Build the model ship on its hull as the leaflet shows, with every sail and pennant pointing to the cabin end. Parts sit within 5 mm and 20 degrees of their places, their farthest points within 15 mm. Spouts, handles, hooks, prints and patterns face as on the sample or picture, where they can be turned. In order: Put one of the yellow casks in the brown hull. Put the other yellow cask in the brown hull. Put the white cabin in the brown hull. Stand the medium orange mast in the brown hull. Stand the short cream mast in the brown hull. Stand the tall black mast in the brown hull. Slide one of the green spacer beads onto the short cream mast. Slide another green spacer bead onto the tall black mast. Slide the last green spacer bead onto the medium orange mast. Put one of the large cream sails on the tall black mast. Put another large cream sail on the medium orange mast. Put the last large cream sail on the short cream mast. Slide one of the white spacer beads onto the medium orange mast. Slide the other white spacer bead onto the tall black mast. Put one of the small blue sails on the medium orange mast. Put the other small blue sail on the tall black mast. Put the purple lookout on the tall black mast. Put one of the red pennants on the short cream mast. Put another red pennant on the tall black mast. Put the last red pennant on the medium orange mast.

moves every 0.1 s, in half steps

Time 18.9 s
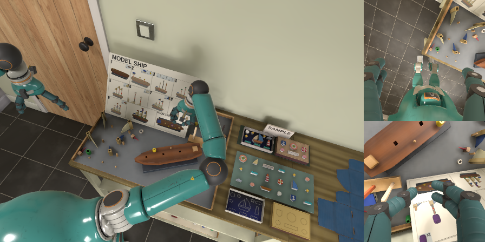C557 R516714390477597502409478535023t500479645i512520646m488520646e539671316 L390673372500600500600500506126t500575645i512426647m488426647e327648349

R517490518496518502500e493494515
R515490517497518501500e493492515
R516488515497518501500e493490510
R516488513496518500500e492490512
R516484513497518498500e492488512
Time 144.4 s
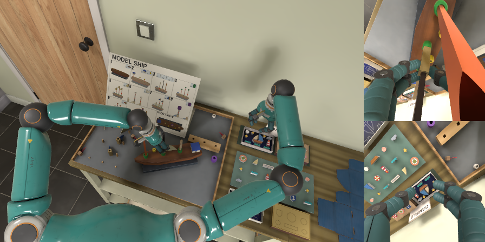C557 R599698377500600500444500583029t500476645i512523647m488523647e593661306 L499716360538592507461509592010t500514645i512486647m488488646e403650347

L500502500t500502500i500497500m500497500
Lt500503500i500496500m500496500
Lt500508500i500492500m500492500
Li500494500m500492500
hold
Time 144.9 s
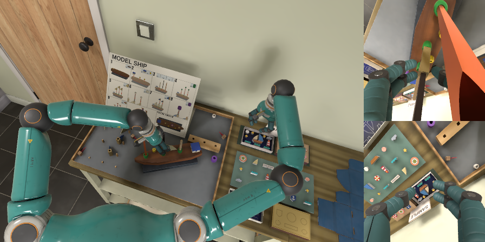C557 R599698377500600500444500583029t500476645i512523647m488523647e593661306 L499717360538592507461509592023t500521645i512479647m488481646e403650347

hold
hold
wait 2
L498480499
L498460499500502500500
L493434496504512505500
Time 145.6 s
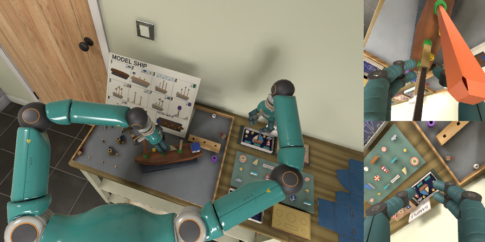C557 R599698377500600500444500583029t500476645i512523647m488523647e593661306 L498712360538592507462509592027t500523645i512478647m488478646e402649346

L485418493508524510500
L473406494511530512500
L458406499511532512500
L437418512511532512500
L422438528510532511500
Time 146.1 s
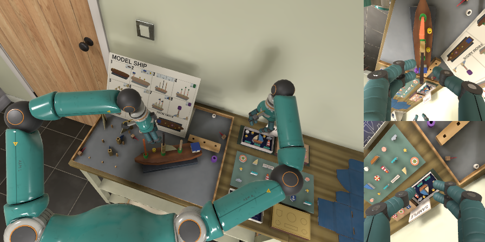C557 R599698377500600500444500583029t500476645i512523647m488523647e593661306 L491691359531595507484498599027t500523645i512478647m488478646e397642341

L414462544510532511500
L413480558508532513500
L414494566508532513500
L417502570507534512500e467516503
L418510571507534512500
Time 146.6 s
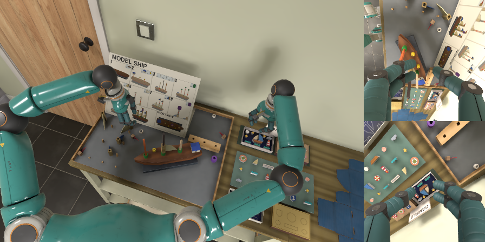C557 R599698377500600500444500583029t500476645i512523647m488523647e593661306 L466684376523597506518490598027t500523645i512478647m488478646e386645341

L420514572507532512500
L422524573507532512500
L422526573507534512500
L424532570507534512500
L425538568506534513500
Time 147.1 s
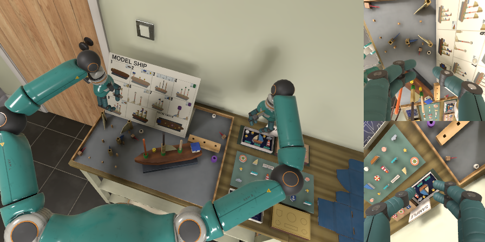C557 R599699377500600500444500583029t500476645i512523647m488523647e593661306 L447689394516598506545487588027t500523645i512478647m488478646e381652344

L427546565506534513500
L430556560504534512500
L435570553502534511500
L443582544502534511500
L455592533504534512500
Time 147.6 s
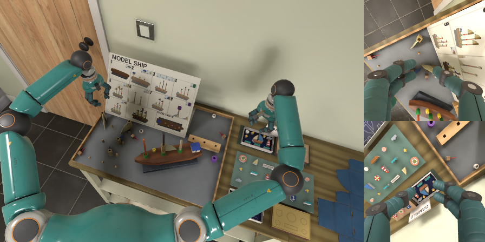C557 R599698377500600500444500583029t500476645i512523647m488523647e593661306 L427707411507600505573491567027t500523645i512478647m488478646e380662347

L468596524504534512500
L479598515502534511500
L487592508501532510500e496532509
L495572504500520507500
L499550502
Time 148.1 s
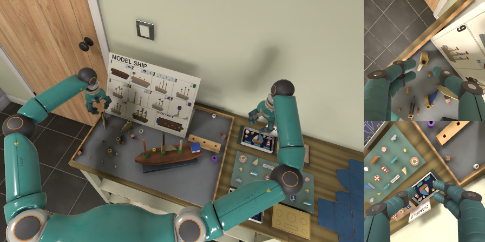C557 R599699377500600500444500583029t500476645i512523647m488523647e593661306 L421729414500600505589498545027t500523645i512478647m488478646e378672350

L500524500
hold
hold
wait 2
L500502500
L500508500498502499500
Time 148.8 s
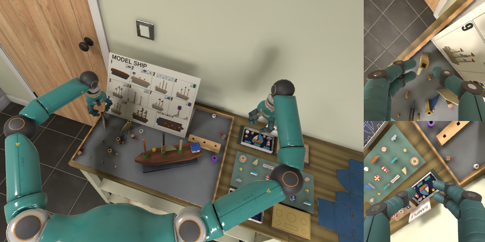C557 R599698377500600500444500583029t500476645i512523647m488523647e593661306 L421734415499600506590498545027t500523645i512478647m488478646e378673350

L500514500
L500520500500500500500
L500526500
L500528500
L499518502
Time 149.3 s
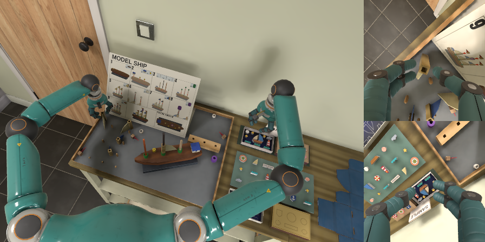C557 R599698377500600500444500583029t500476645i512523647m488523647e593661306 L421740414499600505590498544027t500523645i512478647m488478646e378676350

hold
L500500500
Lt500496500i500505500m500504500
Lt500495500m500505500
Li500506500
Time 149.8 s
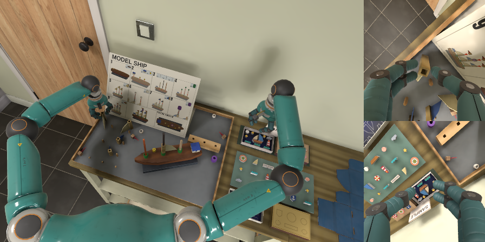C557 R599698377500600500444500583029t500476645i512523647m488523647e593661306 L421741415499600505590498544022t500520645i512481647m488481646e377677350

Lt500495500i500506500m500505500
Lt500495500i500506500m500505500
Lt500495500i500506500m500505500
Lt500495500i500506500m500505500
Lt500501500i500501499m500505500
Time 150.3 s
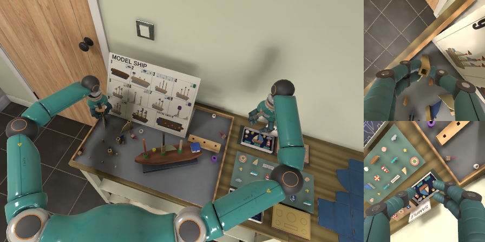C557 R599698377500600500444500583029t500476645i512523647m488523647e593661306 L421740415499600505590498544010t500515646i512487648m488487647e377677350

Lt500496498i500504498m500502499
Lt500491496i500507497m500504498
Lt500487494i500510496m500505497
Lt500489495m500506497
hold
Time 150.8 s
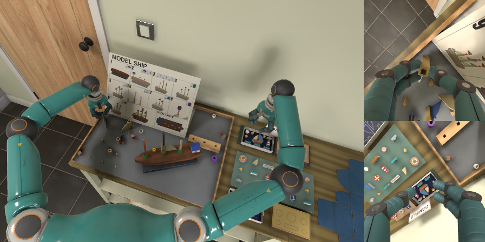C557 R599698377500600500444500583029t500476645i512523647m488523647e593661306 L421741415499600505590498544008t500513645i512488647m488489646e377677350

Lt500490496i500511496
hold
L500498500
L500486500
L504472498500498500500
L511456490498484499500
